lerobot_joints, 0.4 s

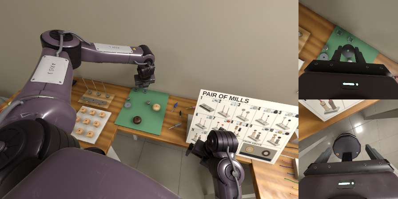R joints -2 1 -29 117 0 -114 29, 371 -57 90, 0 0 -100, 0 -100 0, 110. L joints 98 51 -117 85 -63 -20 -12, 595 396 130, 33 32 -89, 70 -71 0, 40. Torso joints 791. Base. Head 33 49. Camera 120 45 678, 54 36 -76, 55 -84 0
{"right_j1.pos": -2.5, "right_j2.pos": 1.5, "right_j3.pos": -29.3, "right_j4.pos": 117.1, "right_j5.pos": 0.0, "right_j6.pos": -114.2, "right_j7.pos": 29.3, "right_grip.pos": 100, "left_j1.pos": 98.0, "left_j2.pos": 51.0, "left_j3.pos": -117.4, "left_j4.pos": 84.7, "left_j5.pos": -63.4, "left_j6.pos": -19.7, "left_j7.pos": -12.4, "left_grip.pos": 36, "t1.pos": 790.5, "forward.pos": 0.0, "left.pos": 0.0, "turn_left.pos": 0.0, "pan.pos": 33.2, "tilt.pos": 49.2}

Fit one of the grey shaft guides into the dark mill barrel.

{"right_j1.pos": -2.5, "right_j2.pos": 1.5, "right_j3.pos": -29.4, "right_j4.pos": 117.1, "right_j5.pos": 0.0, "right_j6.pos": -114.1, "right_j7.pos": 29.4, "right_grip.pos": 100, "left_j1.pos": 104.4, "left_j2.pos": 43.5, "left_j3.pos": -112.9, "left_j4.pos": 86.4, "left_j5.pos": -75.6, "left_j6.pos": -15.9, "left_j7.pos": -3.9, "left_grip.pos": 33, "t1.pos": 791.2, "forward.pos": 0.1, "left.pos": -0.2, "turn_left.pos": 0.0, "pan.pos": 33.1, "tilt.pos": 49.2}
